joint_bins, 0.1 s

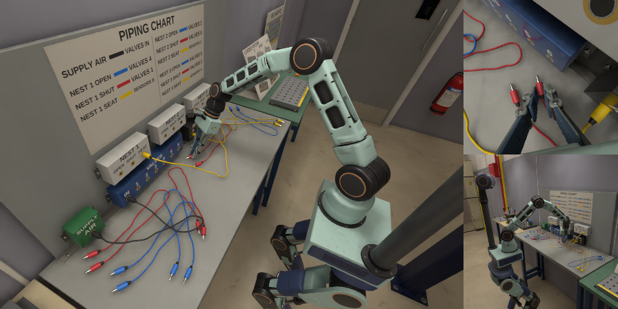R joints 27 42 16 91 20 42 -88, 616 -51 24, 22 36 -91, 85 -53 0, 13. Torso joints 327. Base. Camera 204 568 696, 27 -69 -67, -90 -43 8

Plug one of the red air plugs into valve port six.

128 125 128 129 128 131 129 0 128 128 128 128
